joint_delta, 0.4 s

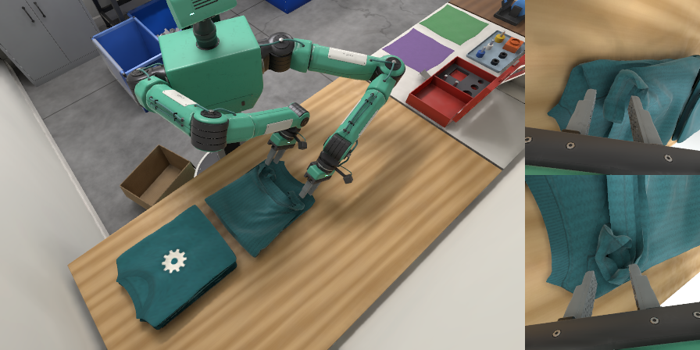R joints 106 -23 -112 97 -77 97 91, 358 118 882, 22 -55 -81, 30 -75 59, 40. L joints 74 63 -85 119 89 -50 -107, 533 192 882, 21 -55 -81, 30 -75 59, 40. Torso joints 577. Base. Camera 1007 -54 1900, -51 10 -86, 30 95 -7

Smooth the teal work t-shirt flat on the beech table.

R506542530534493470499500 L538475500499494421542500 B500500500
